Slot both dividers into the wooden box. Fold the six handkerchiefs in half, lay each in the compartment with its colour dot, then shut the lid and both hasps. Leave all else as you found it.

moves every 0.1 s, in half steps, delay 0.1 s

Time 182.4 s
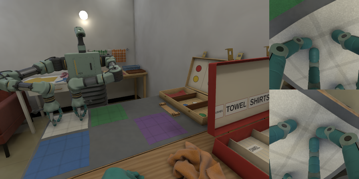C521 R362620427500600502465498594026t500461646i510506647m489506647e293548430 L399621440499600501535501406026t500539646i510494647m490494647e465551462

hold
Lt500490500
Lt500487500
hold
hold
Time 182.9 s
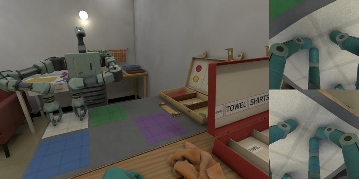C521 R362620427500600502465499594026t500461646i510506647m489506647e293548430 L399620440500600501535501406021t500532647i510494647m490494647e465551462

hold
hold
L501502504
hold
hold
Rt500513500
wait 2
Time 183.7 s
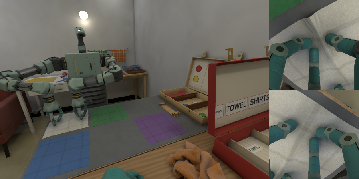C521 R362620427500600501465499594023t500465647i510506647m489506647e293548430 L399621440500600501535501406018t500528647i510494647m490494647e465551462

hold
hold
hold
hold
hold
